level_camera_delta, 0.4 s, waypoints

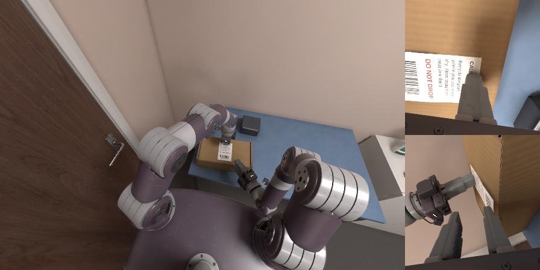R 176 739 325, -40 20 89, -4 97 -24, 32. L 137 770 473, 6 100 4, 25 -6 97, 0. Base. Camera 1683, 0 82 57, 100 0 0

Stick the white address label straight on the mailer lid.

R549465488489509501511 L500503500500500500503 B500500500
